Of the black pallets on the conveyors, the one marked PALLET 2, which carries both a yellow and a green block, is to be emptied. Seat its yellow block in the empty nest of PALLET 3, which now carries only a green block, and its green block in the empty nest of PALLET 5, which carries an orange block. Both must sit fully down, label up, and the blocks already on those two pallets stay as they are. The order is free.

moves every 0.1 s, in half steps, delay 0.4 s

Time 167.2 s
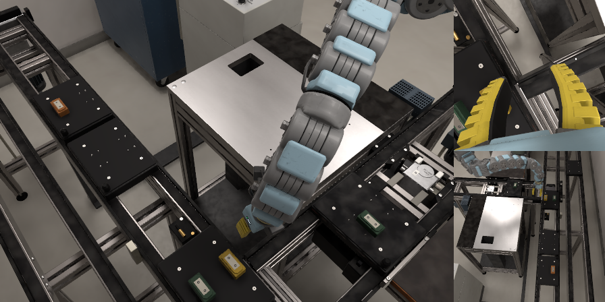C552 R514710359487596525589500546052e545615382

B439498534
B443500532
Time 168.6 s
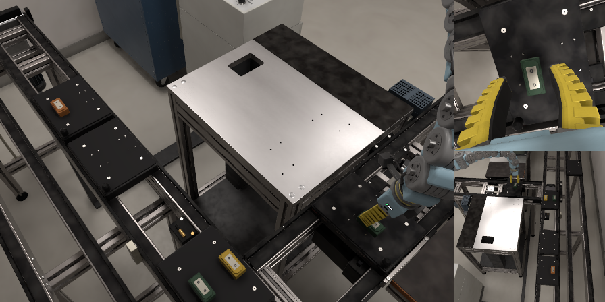C552 R583710367482596522577500564052e610615398

R504544502
R503530501
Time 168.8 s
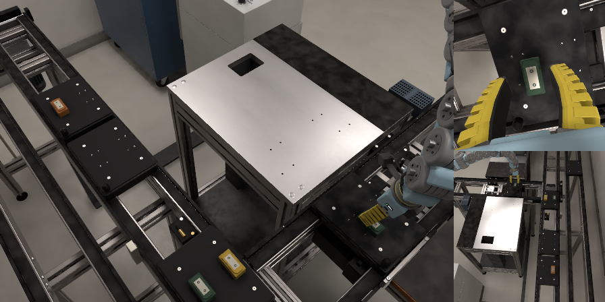C552 R583710367482596522577500563052e610615398

R499518498498500501460
R499510498498500501460
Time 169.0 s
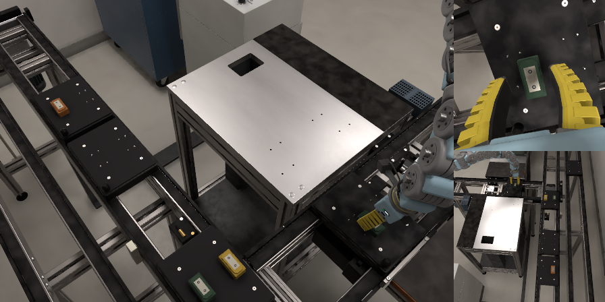C552 R583717367483596522580500560052e609618395

R502506499500500500460
R502504499500500500460
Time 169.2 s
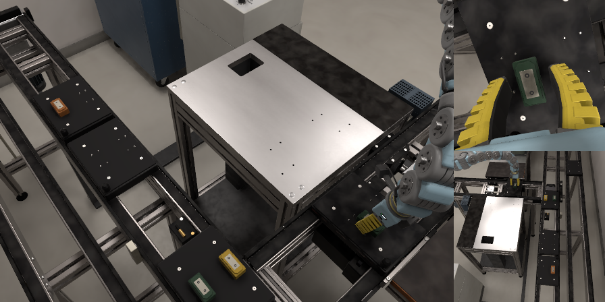C552 R584721367484596523580499560052e609622394

R500502500500500500490
R501504502500500500490
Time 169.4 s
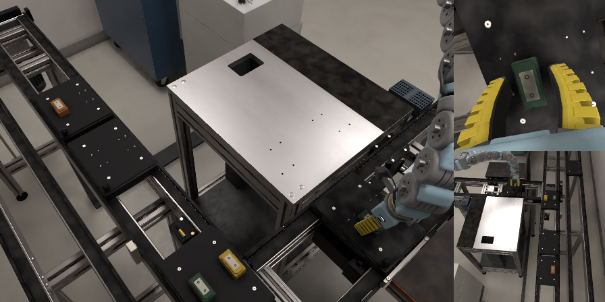C552 R584723367483596523580500560049e609623394

R500504500500500500490
R500504500500500500490
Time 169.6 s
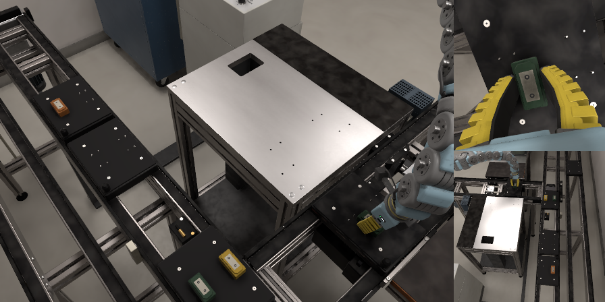C552 R584723367483596523580500560030e609623394

R501504502500500500490
R501504502500500500490
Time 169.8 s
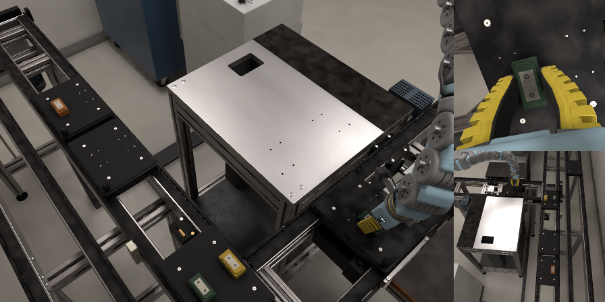C552 R584723367483596523580500560029e609623394

R501504502500500500490
hold
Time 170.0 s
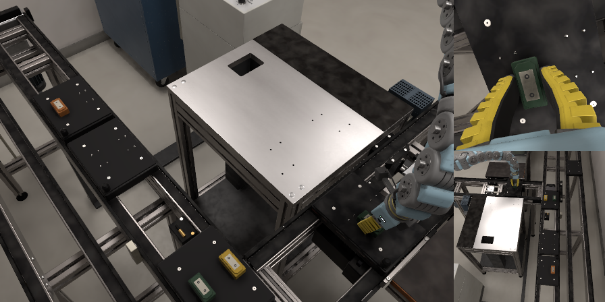C552 R584723367483596523580500560029e609623393

hold
R501494502
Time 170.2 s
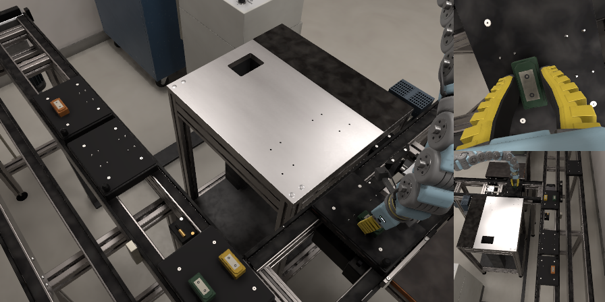C552 R584723367483596523580500560029e609623393

R501482502
R499464498
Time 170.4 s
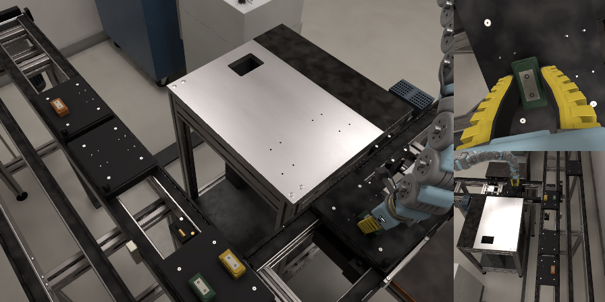C552 R584723367483596523580500560028e609623393

R493454500500498500500
R460462507500484500500
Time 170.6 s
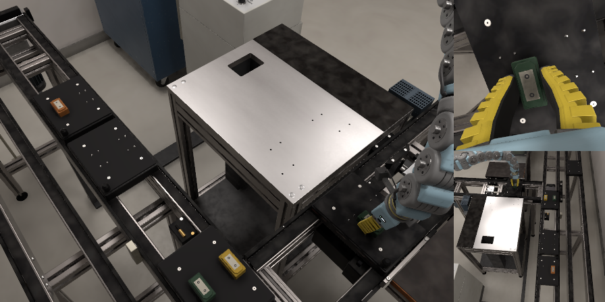C552 R584722367483596523580500560028e609623394

R429478514502470499500
R410490521502464499500
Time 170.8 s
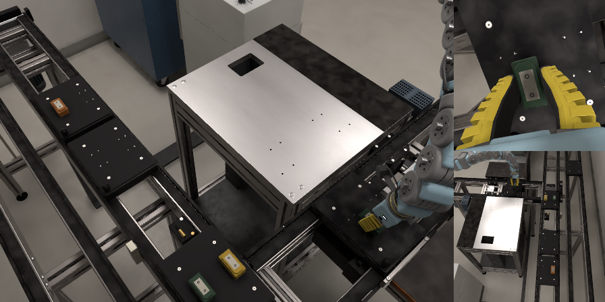C552 R584720367483596522580500560028e610622394

R406494526500462500500
R405496529498462501500
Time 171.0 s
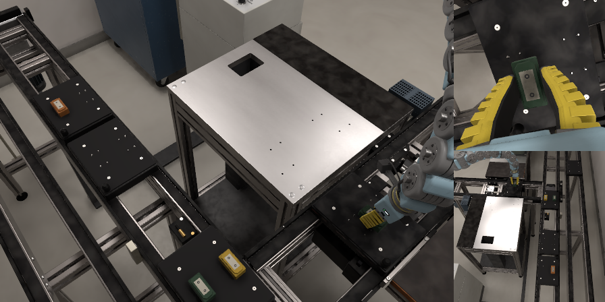C552 R582715367482596521578501562028e610618395

R406496530498460501500
R410496533498460501500
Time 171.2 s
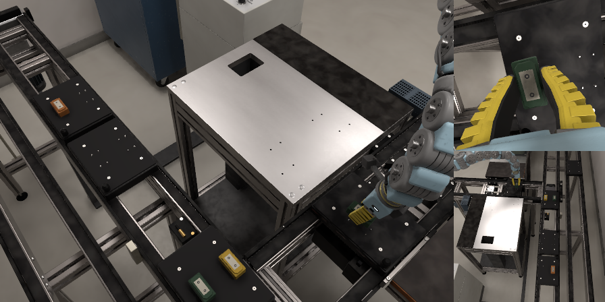C552 R573713369480596520570500572028e606616398

R414498535498462501500e450516556
R418498538499462503500e454526567
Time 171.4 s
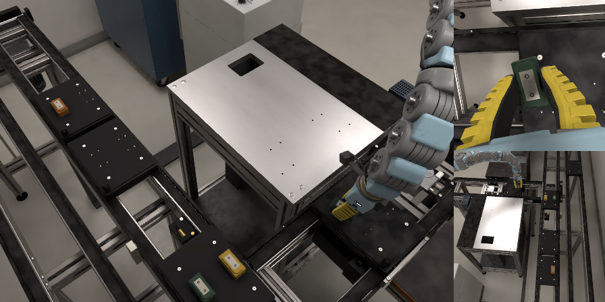C552 R563712372478596517559499581028e600616401

R420500541498462501500
R421496540498462501500
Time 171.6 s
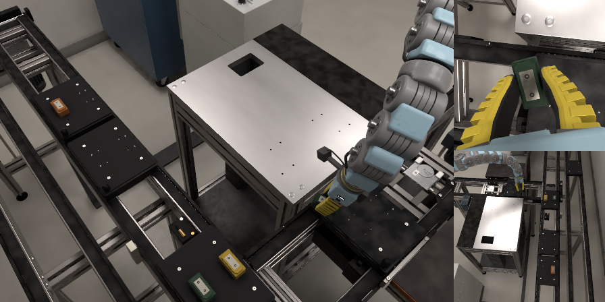C552 R552712375476596513546499589028e594616405

R427498541498460501500
R443500534500460500500
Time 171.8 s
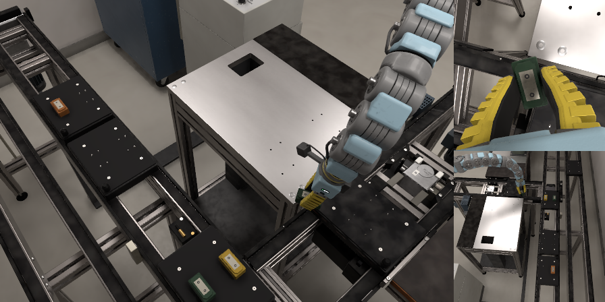C552 R543711379474596510533499594028e589618411

R459500522500464500500
R482500509498478501500
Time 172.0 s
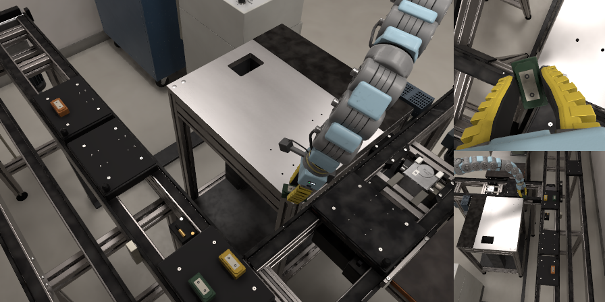C552 R534711383473596505519500598028e584620418

hold
hold
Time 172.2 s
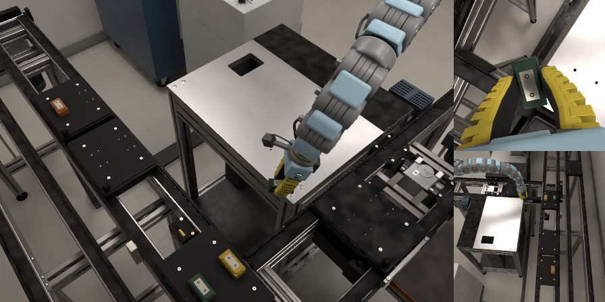C552 R526711388473596501503500600028e579620423

R500500500
B501500499
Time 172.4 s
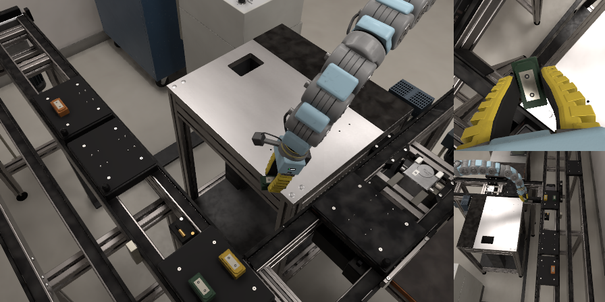C552 R523711390473596498491500600028e576622427

B504500497
B508499492
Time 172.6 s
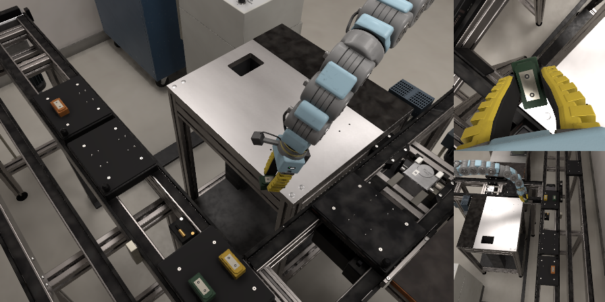C552 R523711390472596497490500599028e575621428

B514498486
B521498480
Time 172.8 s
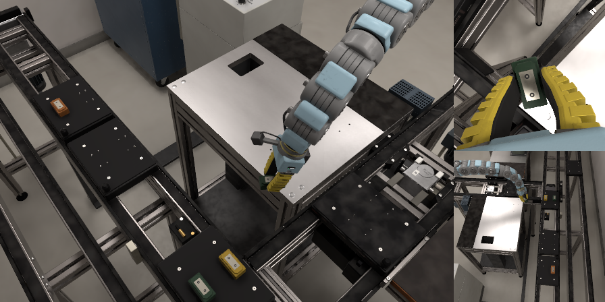C552 R523711390472596497490500600028e575621428

B527498474
B533498469
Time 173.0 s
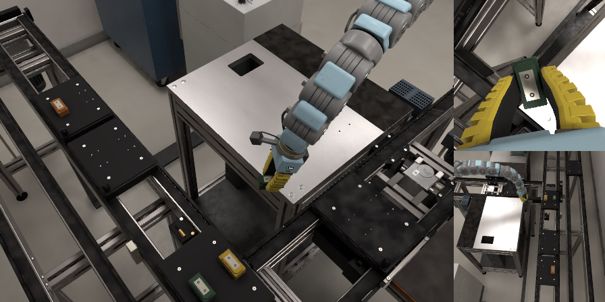C552 R521711390472596497491500600028e575621428

B538498464
B544499459
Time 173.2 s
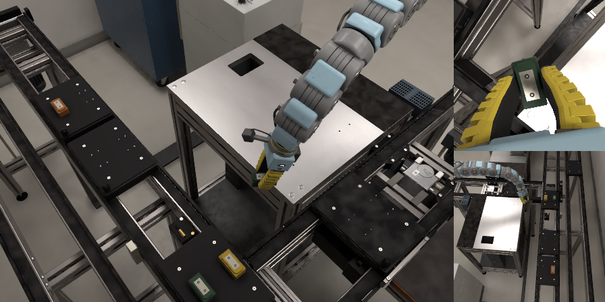C552 R516711393472596498493500600028e571621429

B549501455
B553503451
